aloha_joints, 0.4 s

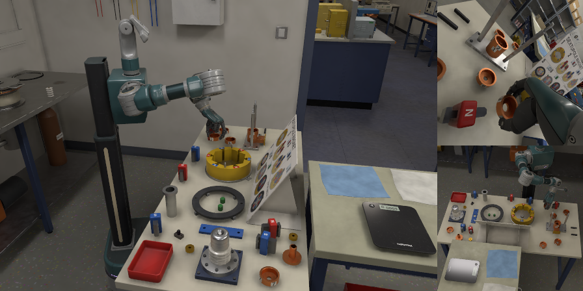R joints 105 12 -116 118 73 -97 133, 427 -6 866, -9 -16 -98, 86 -51 0, 51, tips 16 13 124, 24 78 125, 6 79 125, -10 41 58, -22 40 53. Torso joints 622. Base. Camera 220 -1532 1601, 13 88 -46, 99 -14 0
[1.837, 0.205, -2.020, 2.067, 1.277, -1.689, 2.322, 0.53, 0.016, 0.013, 0.124, 0.024, 0.078, 0.125, 0.006, 0.079, 0.125, -0.010, 0.041, 0.058, -0.022, 0.040, 0.053, 0.622, 0.000, 0.000, 0.000]

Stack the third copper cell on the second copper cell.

[1.892, 0.167, -1.983, 1.781, 1.298, -1.604, 1.998, 0.38, 0.016, 0.032, 0.122, 0.023, 0.068, 0.124, 0.006, 0.068, 0.123, -0.010, 0.042, 0.056, -0.022, 0.041, 0.051, 0.622, 0.000, 0.000, 0.000]
